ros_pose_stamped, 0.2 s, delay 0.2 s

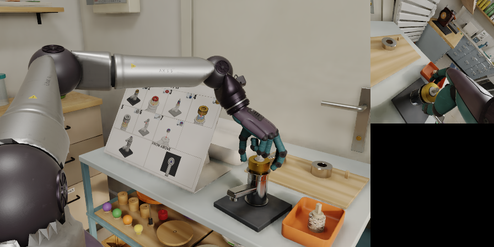R 602 -20 128, 0 2 -100, 23 -97 -2, 60, tips 15 10 125, 24 84 126, 6 85 126, -10 42 60, -22 40 55. Base. Camera -39 -345 462, 71 62 -32, 66 -75 -1
pose: {position: {x: 0.6018, y: -0.0199, z: 0.1275}, orientation: {x: -0.993, y: -0.115, z: -0.001, w: 0.009}}
gripper: {position: 0.0600}
thumb: {thumb_x: 0.0150, thumb_y: 0.0095, thumb_z: 0.1245}
index: {index_x: 0.0242, index_y: 0.0844, index_z: 0.1256}
middle: {middle_x: 0.0061, middle_y: 0.0847, middle_z: 0.1256}
ring: {ring_x: -0.0099, ring_y: 0.0420, ring_z: 0.0603}
little: {little_x: -0.0217, little_y: 0.0399, little_z: 0.0547}
base: {forward: 0.0000, left: 0.0000, turn_left: 0.000}

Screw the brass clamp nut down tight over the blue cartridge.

pose: {position: {x: 0.5995, y: -0.0209, z: 0.1267}, orientation: {x: -0.856, y: -0.518, z: 0.001, w: 0.003}}
gripper: {position: 0.0599}
thumb: {thumb_x: 0.0148, thumb_y: 0.0089, thumb_z: 0.1245}
index: {index_x: 0.0242, index_y: 0.0834, index_z: 0.1256}
middle: {middle_x: 0.0061, middle_y: 0.0842, middle_z: 0.1256}
ring: {ring_x: -0.0098, ring_y: 0.0404, ring_z: 0.0658}
little: {little_x: -0.0211, little_y: 0.0392, little_z: 0.0588}
base: {forward: -0.0001, left: 0.0001, turn_left: 0.000}
